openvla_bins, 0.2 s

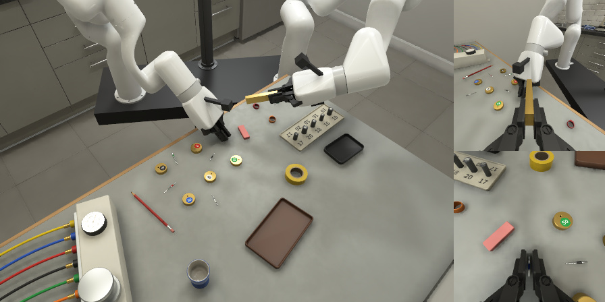R -15 -57 985, 57 71 41, -45 69 -57, 9. L 142 -156 888, -94 18 29, 5 -77 63, 11. Camera 757, 0 -63 -77

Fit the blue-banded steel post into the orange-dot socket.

128 128 129 127 128 128 11 128 128 128 128 128 128 0
